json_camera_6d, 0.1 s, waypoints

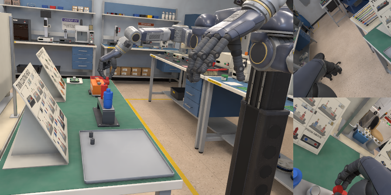R -193 -104 1303, -8 96 25, -99 -5 -13, 11, tips 15 33 124, 24 59 125, 6 59 125, -10 43 56, -22 42 51. L 147 -47 559, -8 96 26, 96 0 28, 96, tips 15 12 123, 21 -106 124, 4 -106 125, -13 -107 122, -28 -104 102. Base. Camera 1314, 8 -96 -26
{"right": {"position": [-0.193, -0.104, 1.303], "rotation": [0.109, 0.262, -0.959, -0.991, -0.047, -0.126], "gripper": 0.011, "thumb": [0.015, 0.033, 0.124], "index": [0.024, 0.059, 0.125], "middle": [0.006, 0.059, 0.125], "ring": [-0.010, 0.043, 0.056], "little": [-0.022, 0.042, 0.051]}, "left": {"position": [0.147, -0.047, 0.559], "rotation": [-0.273, -0.268, 0.924, 0.959, 0.001, 0.284], "gripper": 0.096, "thumb": [0.015, 0.012, 0.123], "index": [0.021, -0.106, 0.124], "middle": [0.004, -0.106, 0.125], "ring": [-0.013, -0.107, 0.122], "little": [-0.028, -0.104, 0.102]}, "base": [0.000, 0.000, 0.000]}

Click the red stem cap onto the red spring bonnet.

{"right": {"position": [-0.202, -0.105, 1.325], "rotation": [0.098, 0.266, -0.959, -0.992, -0.053, -0.116], "gripper": 0.000, "thumb": [0.016, 0.048, 0.119], "index": [0.022, 0.052, 0.123], "middle": [0.006, 0.052, 0.122], "ring": [-0.010, 0.043, 0.056], "little": [-0.021, 0.041, 0.051]}, "left": {"position": [0.147, -0.046, 0.559], "rotation": [-0.271, -0.264, 0.926, 0.959, 0.006, 0.283], "gripper": 0.096, "thumb": [0.015, 0.012, 0.123], "index": [0.021, -0.106, 0.124], "middle": [0.004, -0.106, 0.125], "ring": [-0.013, -0.107, 0.122], "little": [-0.028, -0.104, 0.102]}, "base": [0.001, -0.001, 0.000]}
